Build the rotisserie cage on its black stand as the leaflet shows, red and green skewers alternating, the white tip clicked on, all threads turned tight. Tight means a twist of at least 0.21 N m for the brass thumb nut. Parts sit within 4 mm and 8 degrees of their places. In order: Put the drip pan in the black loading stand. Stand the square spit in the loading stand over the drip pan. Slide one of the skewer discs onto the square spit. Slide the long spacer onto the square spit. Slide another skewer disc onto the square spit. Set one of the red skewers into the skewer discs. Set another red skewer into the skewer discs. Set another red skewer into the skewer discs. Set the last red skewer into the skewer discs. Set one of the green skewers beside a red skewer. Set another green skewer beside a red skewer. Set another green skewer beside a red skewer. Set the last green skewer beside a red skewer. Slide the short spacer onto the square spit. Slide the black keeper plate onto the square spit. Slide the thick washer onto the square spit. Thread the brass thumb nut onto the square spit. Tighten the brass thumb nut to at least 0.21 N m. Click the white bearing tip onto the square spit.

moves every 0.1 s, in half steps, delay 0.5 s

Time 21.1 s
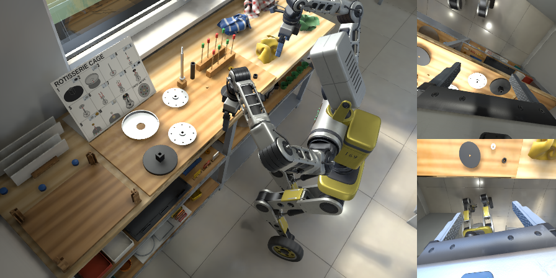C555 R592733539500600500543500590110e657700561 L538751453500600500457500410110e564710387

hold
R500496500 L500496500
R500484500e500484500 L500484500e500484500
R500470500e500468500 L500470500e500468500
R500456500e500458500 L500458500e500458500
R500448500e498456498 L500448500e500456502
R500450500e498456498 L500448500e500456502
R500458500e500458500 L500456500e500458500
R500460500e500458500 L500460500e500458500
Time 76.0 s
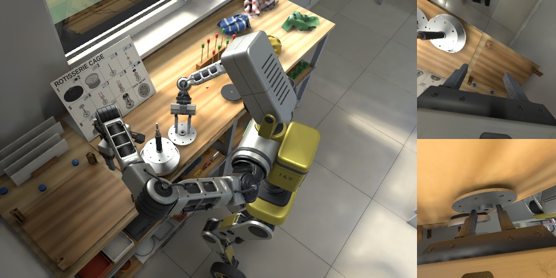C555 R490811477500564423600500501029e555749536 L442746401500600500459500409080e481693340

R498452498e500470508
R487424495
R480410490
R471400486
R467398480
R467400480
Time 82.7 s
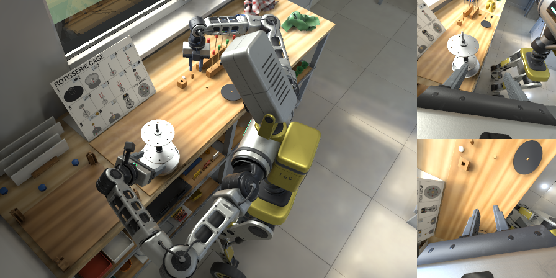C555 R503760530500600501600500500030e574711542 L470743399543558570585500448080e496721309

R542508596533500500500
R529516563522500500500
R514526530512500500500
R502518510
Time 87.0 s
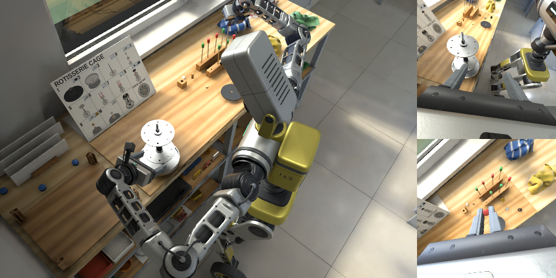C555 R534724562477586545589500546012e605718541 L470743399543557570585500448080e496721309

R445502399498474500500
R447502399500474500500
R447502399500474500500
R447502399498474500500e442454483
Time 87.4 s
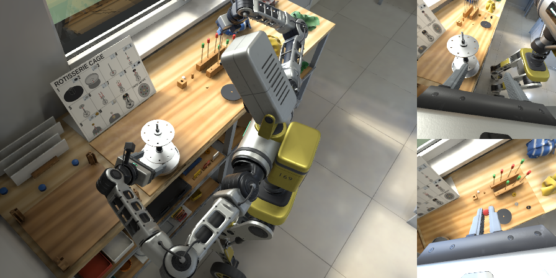C555 R523723540468586539577500563012e599711541 L470743399543557570585500448080e496721309

R449502398498474500500e440454477
R449500400498474500500e436456474
R449500400498472500500e433460471
R449502400498472500500e430464465
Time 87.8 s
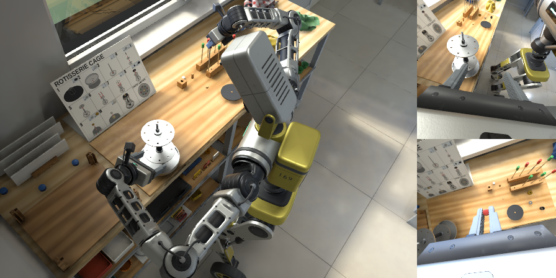C555 R513723521462586534566499575012e591704540 L470743399543557570585500448080e496721309

R449502400500474500500e429468459
R449500398500474500500e428470455
R449500398498474500500e429476453
R449500400498474500500e433480450
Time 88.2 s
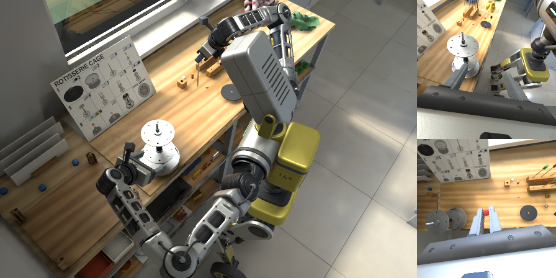C555 R501723497456586524547500588012e574692534 L470743399543557570585500448080e496721309

R450500402498474500500e434486446
R449500400500474502500e435490442
R451500400500474502500e437494439
R451500400498474500500e440498437
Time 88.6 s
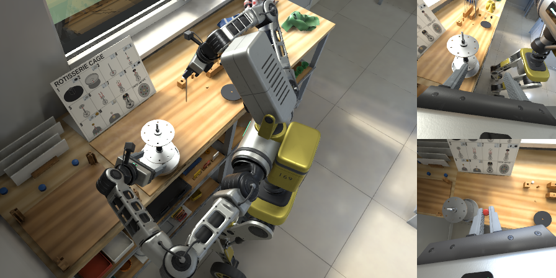C555 R490723475453587515529499596012e558685524 L470743399543557570585500448080e496721309

R452500402498474500500e444502434
R449500408500474502500e448506435
R436500437500472502500
R427502472498474500500
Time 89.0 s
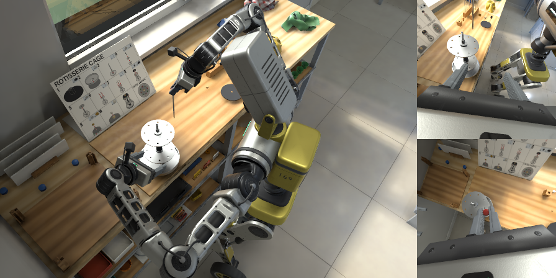C555 R479723453451587506510499599012e544682511 L470743399543557570585500448080e496721309

R442512495498482500500
R469520506500492502500
R489514506
hold
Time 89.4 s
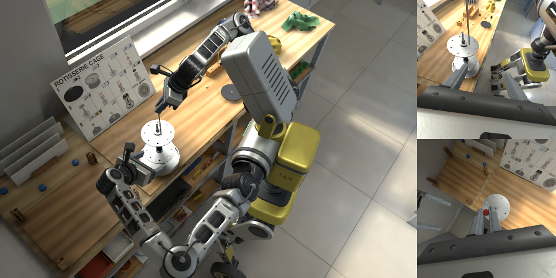C555 R467723434451587496490499600012e532684497 L470743398543557570585500448080e496721309

R498500502500500500500
hold
hold
R504506501
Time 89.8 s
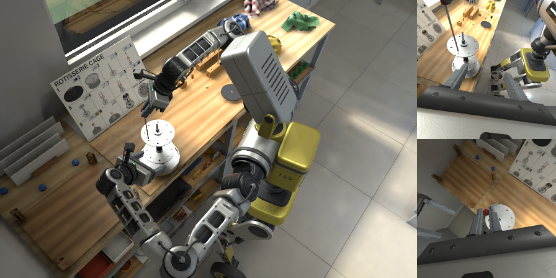C555 R459726434451587491482500598012e528688496 L470743399543557570585500448080e496721309

R506516501498500502500
R504526499
R502536500500500502500
R500556500
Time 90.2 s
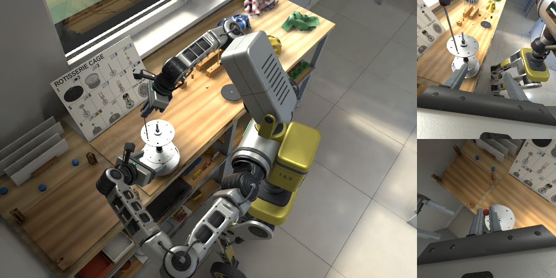C555 R459726434451587491482500598012e528689496 L470743399543557570585500448080e496721308

R500574500
R500586500
R500584500
R500572500e490522502
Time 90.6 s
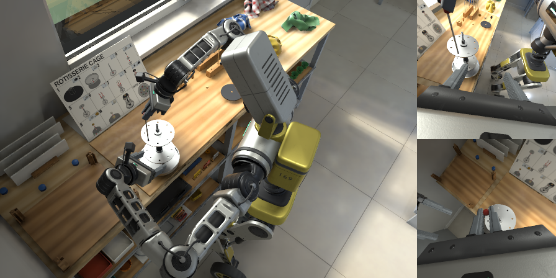C555 R459730434450586490482500598012e528690498 L470743399543557570585500448080e496721308

R500558500
R502544500
R500536500
R500530500
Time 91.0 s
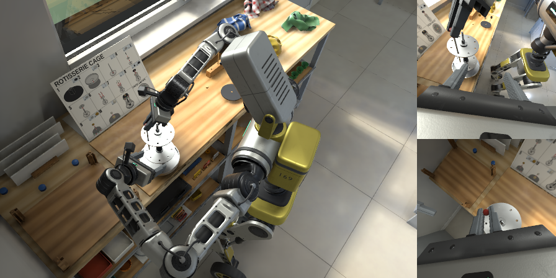C555 R459747434449586491482500598012e526695500 L470743399543557570585500448080e496721308

R500524498
R502514498
hold
hold
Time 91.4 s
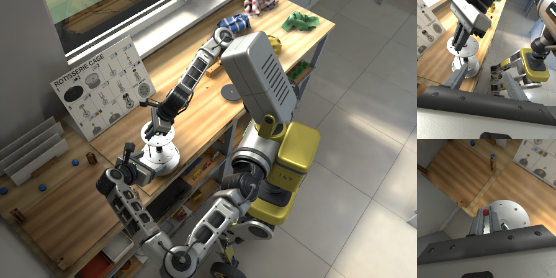C555 R459759434449586491482500598012e523700500 L470743399543557570585500448080e496721309

hold
R498500502500500500511
hold
R500500500
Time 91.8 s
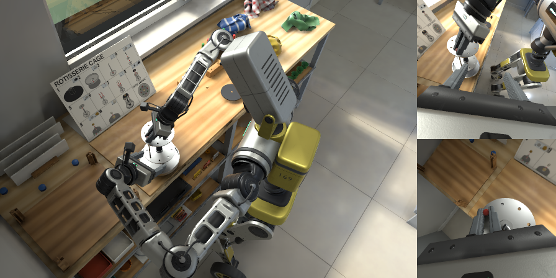C555 R460763433449586491481500598012e522702500 L470743399543557570585500448080e496721309

hold
R506488501
R517470503
R538456496500506500507
R564456483500514500500
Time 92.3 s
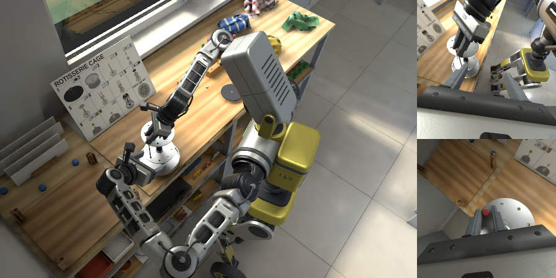C555 R459763434449586491482500598023e522702500 L470743399543557570585500448080e496721309

R579468476500522500500
R583488475500530498500
R575500499500534498500e514462477
R561504539500536500500e524468505
